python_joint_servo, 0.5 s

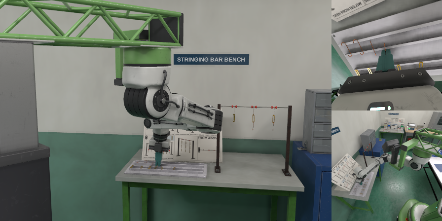R joints -1 73 -97 93 70 -76 -118, 756 407 847, 3 14 -99, 56 -82 -10, 0. Torso joints 427. Base. Camera -325 -743 1337, 69 71 -14, 71 -70 0
arm.servo_j([-0.015, 1.272, -1.701, 1.620, 1.221, -1.329, -2.054])
arm.gripper.move(0.000)
torso.move(0.427)
base.move(0.000, 0.000, 0.000)

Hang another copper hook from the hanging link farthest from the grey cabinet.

arm.servo_j([0.049, 1.301, -1.681, 1.749, 1.220, -1.377, -1.995])
